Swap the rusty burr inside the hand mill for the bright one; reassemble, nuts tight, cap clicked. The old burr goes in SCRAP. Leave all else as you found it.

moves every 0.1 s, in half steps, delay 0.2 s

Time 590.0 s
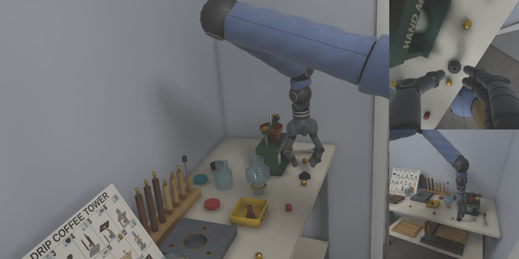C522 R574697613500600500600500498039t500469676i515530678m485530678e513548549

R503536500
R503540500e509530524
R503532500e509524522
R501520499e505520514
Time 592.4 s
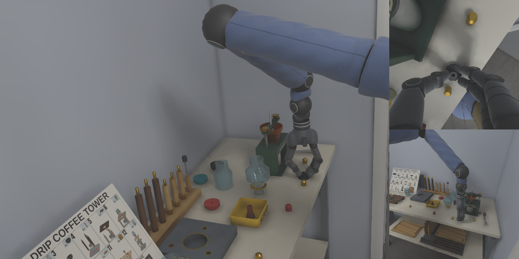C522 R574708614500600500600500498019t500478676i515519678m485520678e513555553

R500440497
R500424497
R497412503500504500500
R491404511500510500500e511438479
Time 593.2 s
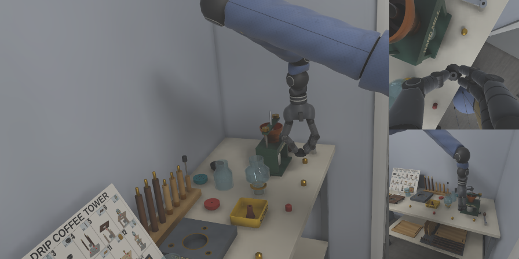C522 R572681616500600501600500492018t500479676i515519678m485520679e514536544

R464408541500522500500e527444491
R464410547500520500500
R461414549500520500500
R461420552501520501500
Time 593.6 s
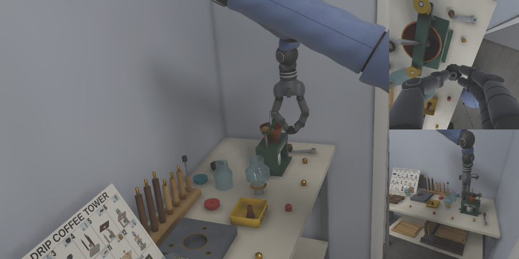C522 R565661625500600500597500476018t500479676i515519678m485520679e518523539

R457428553501518501500
R458440552500514500500
R465466545500510500500
R476494533501506501500
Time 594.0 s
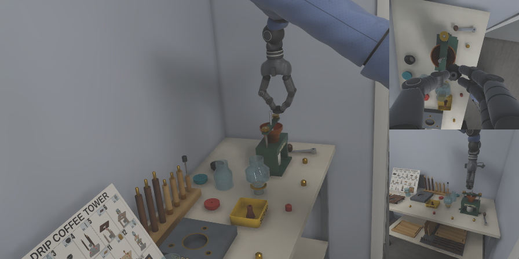C522 R556644636500600500593500463018t500479676i515519678m485520679e524514539

R488514516501504501500e510512526
R496520504
R503518497
R503512494
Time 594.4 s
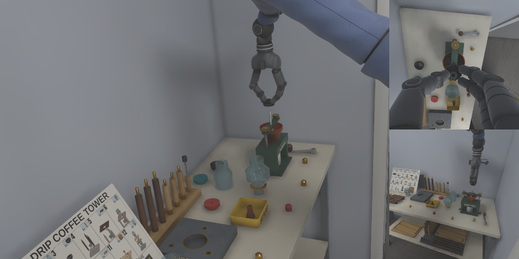C522 R550642644500600500590499457018t500479676i515519678m485520679e528513542

R502506496
hold
hold
hold
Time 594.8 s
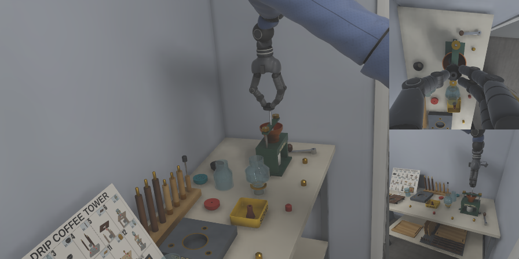C522 R550645644500600500590500457018t500479676i515519678m485520679e527515543

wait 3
R506500497
R507504496
R507510496
R504514496
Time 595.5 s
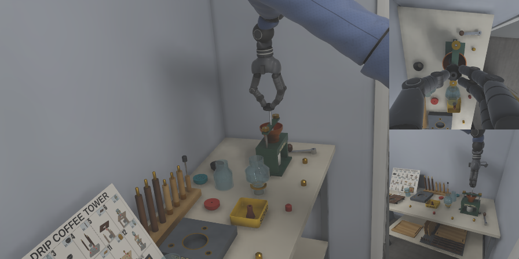C522 R550646644500600500590500457018t500479676i515519678m485520679e527515543

R503514497
R503512497
R503506497
hold
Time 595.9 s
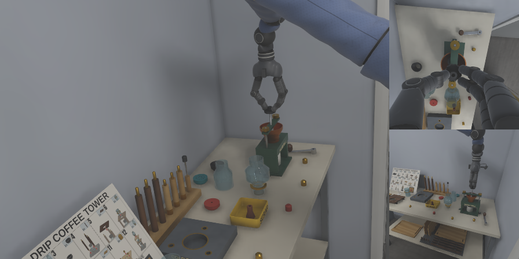C522 R551649643500600500590500457018t500479676i515519678m485520679e526517544

hold
R502512496
R503528497
R501540499
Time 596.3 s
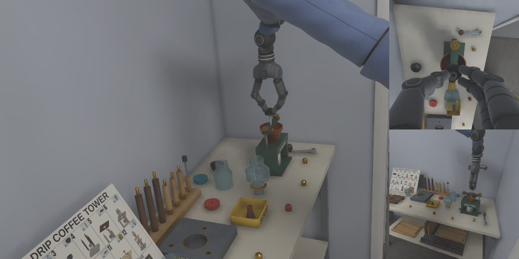C522 R551650643500600500590500457018t500479676i515519678m485520679e526517545

R503542497
R503534497
R503520497
R503508497t500503498i500498498m500498498
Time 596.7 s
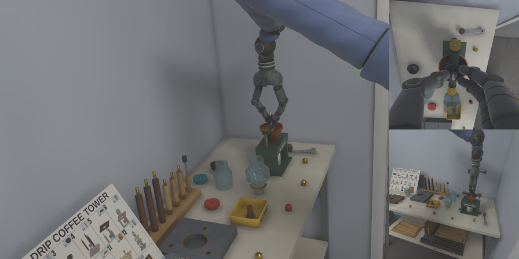C522 R551659643500600500590500457018t500478677i515519678m485519679e524523547

Rt500496499i500505499m500505499
Rt500491500i500510500m500510500
Rt500490501i500511501m500511501
Rt500492501i500507501
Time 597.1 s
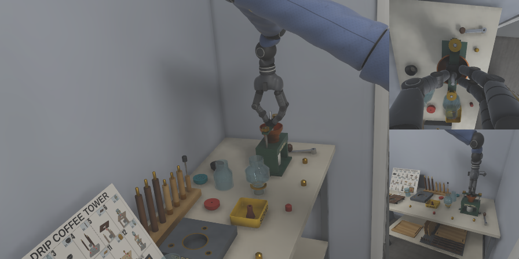C522 R551662643500600500590500457019t500478676i515520677m485520678e524525548

Rm500503500
Rt500499500i500501500
hold
hold
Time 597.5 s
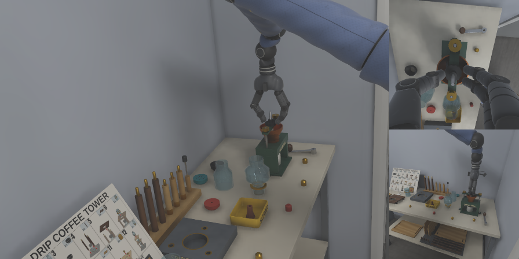C522 R551662643500600500590500457040t500468677i515530678m485530678e524525548

R502478496
R500456497e513480499
R500434497e519468494
R504426499t500504500i500497500m500497500e520466492
R517434504500506500500t500503499i500498499m500498499
